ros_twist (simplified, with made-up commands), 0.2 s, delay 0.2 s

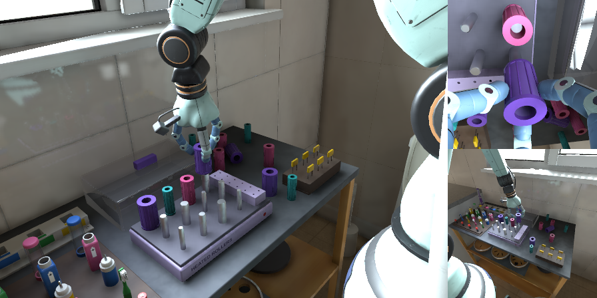R 448 11 912, 12 -19 -97, 87 -45 20, 32, tips 0 -23 146, 21 12 146, -20 12 146. Base. Camera -95 445 1272, 66 -60 -46, -69 -72 -5

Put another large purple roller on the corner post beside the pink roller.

twist: {linear: {x: -0.002, y: -0.004, z: -0.016}, angular: {x: 0.00, y: 0.00, z: 0.00}}
gripper: {position: 0.017}
thumb: {thumb_x: 0.000, thumb_y: 0.000, thumb_z: 0.000}
index: {index_x: 0.000, index_y: 0.000, index_z: 0.000}
middle: {middle_x: 0.000, middle_y: 0.000, middle_z: 0.000}
cmd_vel: {linear: {x: 0.000, y: 0.000}, angular: {z: 0.00}}
